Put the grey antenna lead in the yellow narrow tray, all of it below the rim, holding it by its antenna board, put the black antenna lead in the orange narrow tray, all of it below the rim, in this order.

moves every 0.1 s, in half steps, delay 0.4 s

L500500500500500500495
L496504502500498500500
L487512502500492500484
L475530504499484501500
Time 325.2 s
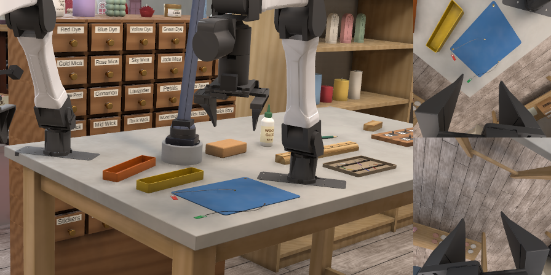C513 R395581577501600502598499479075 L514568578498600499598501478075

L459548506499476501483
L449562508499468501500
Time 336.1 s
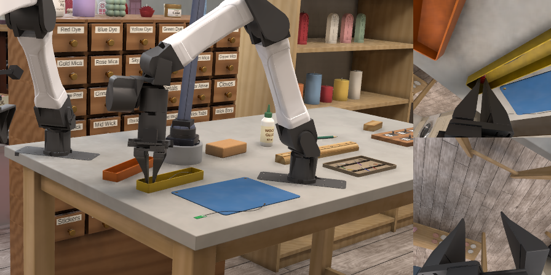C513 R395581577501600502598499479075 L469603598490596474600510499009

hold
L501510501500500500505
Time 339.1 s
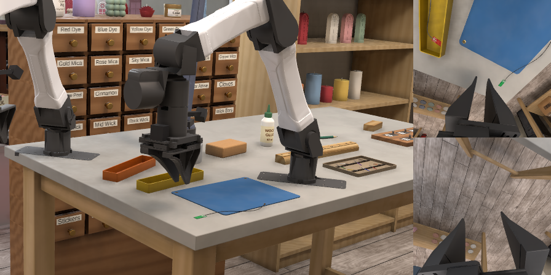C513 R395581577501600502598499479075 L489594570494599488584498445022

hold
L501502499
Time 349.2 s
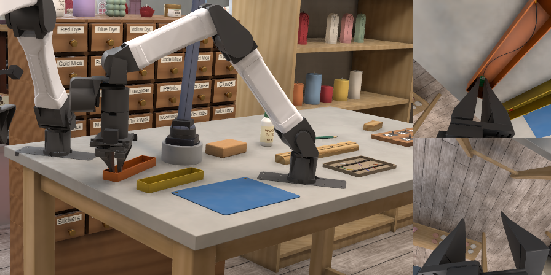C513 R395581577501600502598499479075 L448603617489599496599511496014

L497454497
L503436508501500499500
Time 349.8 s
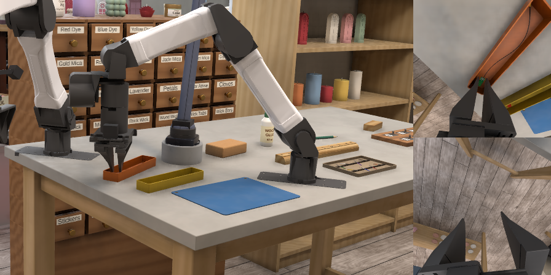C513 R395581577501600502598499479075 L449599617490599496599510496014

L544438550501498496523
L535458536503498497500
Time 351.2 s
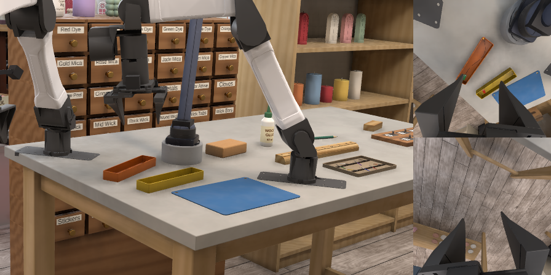C513 R395581577501600502598499479075 L461576631498600500600502497075

hold
hold
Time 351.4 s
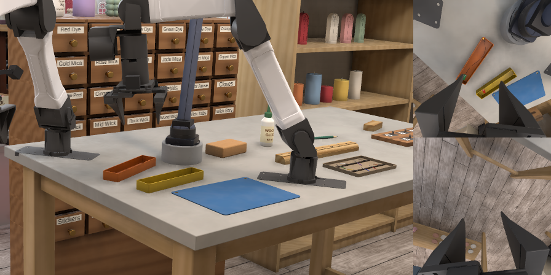C513 R395581577501600502598499479075 L461576631498600500600502497075

done
